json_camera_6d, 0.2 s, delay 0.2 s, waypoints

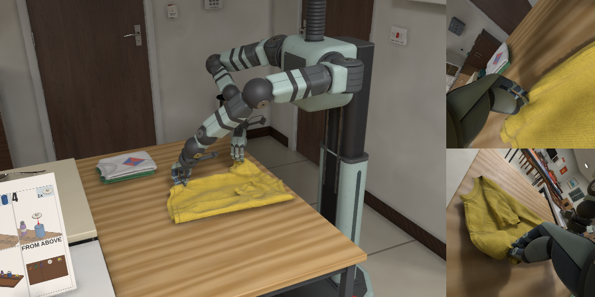R 68 39 1761, 3 92 40, -23 40 -89, 0, tips 13 31 105, 18 42 105, 4 41 106, -11 38 102. L -140 127 1665, 3 92 39, 64 28 -71, 0, tips 14 -39 102, 18 -50 106, 1 -45 104, -11 -41 102. Base. Camera 832, -3 -91 -41
{"right": {"position": [0.068, 0.039, 1.761], "rotation": [0.973, 0.064, -0.221, -0.228, 0.396, -0.889], "gripper": 0.000, "thumb": [0.013, 0.031, 0.105], "index": [0.018, 0.042, 0.105], "middle": [0.004, 0.041, 0.106], "ring": [-0.011, 0.038, 0.102]}, "left": {"position": [-0.140, 0.127, 1.665], "rotation": [0.764, -0.276, 0.583, 0.645, 0.282, -0.711], "gripper": 0.000, "thumb": [0.014, -0.039, 0.102], "index": [0.018, -0.050, 0.106], "middle": [0.001, -0.045, 0.104], "ring": [-0.011, -0.041, 0.102]}, "base": [0.000, 0.000, 0.000]}

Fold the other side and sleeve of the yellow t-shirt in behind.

{"right": {"position": [0.086, 0.029, 1.726], "rotation": [0.970, 0.072, -0.234, -0.243, 0.396, -0.886], "gripper": 0.000, "thumb": [0.018, 0.068, 0.084], "index": [0.015, 0.020, 0.093], "middle": [0.004, 0.029, 0.099], "ring": [-0.011, 0.038, 0.102]}, "left": {"position": [-0.133, 0.124, 1.644], "rotation": [0.759, -0.276, 0.589, 0.650, 0.289, -0.703], "gripper": 0.000, "thumb": [0.017, -0.064, 0.086], "index": [0.016, -0.027, 0.095], "middle": [0.004, -0.036, 0.100], "ring": [-0.011, -0.041, 0.102]}, "base": [0.000, 0.000, 0.000]}
